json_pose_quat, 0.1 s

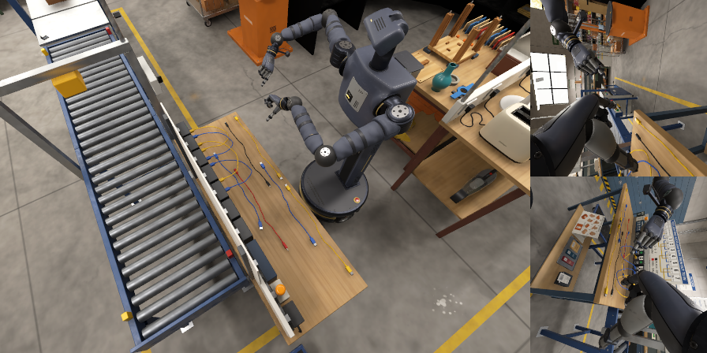R 407 -484 161, 62 -12 -78, 23 97 4, 72, tips 15 -12 123, 15 106 124, 6 44 74, -10 40 66, -21 39 59. L 473 -230 161, 65 -23 -72, 29 96 -4, 72, tips 15 12 123, 15 -106 124, 7 -43 74, -10 -40 66, -22 -40 59. Base. Camera 845 712 1227, -17 -46 -87, -93 38 -2
{"right": {"position": [0.407, -0.484, 0.161], "rotation": [0.334, 0.117, 0.935, -0.021], "gripper": 0.072, "thumb": [0.015, -0.012, 0.123], "index": [0.015, 0.106, 0.124], "middle": [0.006, 0.044, 0.074], "ring": [-0.010, 0.040, 0.066], "little": [-0.021, 0.039, 0.059]}, "left": {"position": [0.473, -0.230, 0.161], "rotation": [0.363, 0.130, 0.920, -0.075], "gripper": 0.072, "thumb": [0.015, 0.012, 0.123], "index": [0.015, -0.106, 0.124], "middle": [0.007, -0.043, 0.074], "ring": [-0.010, -0.040, 0.066], "little": [-0.022, -0.040, 0.059]}, "base": [0.000, 0.000, 0.000]}

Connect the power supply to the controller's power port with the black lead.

{"right": {"position": [0.413, -0.481, 0.163], "rotation": [0.338, 0.151, 0.928, -0.041], "gripper": 0.060, "thumb": [0.015, -0.001, 0.125], "index": [0.015, 0.095, 0.126], "little": [-0.022, 0.039, 0.060]}, "left": {"position": [0.475, -0.223, 0.163], "rotation": [0.369, 0.068, 0.926, -0.044], "gripper": 0.055, "thumb": [0.015, -0.004, 0.125], "index": [0.015, -0.095, 0.126], "middle": [0.006, -0.043, 0.074], "little": [-0.021, -0.040, 0.059]}}
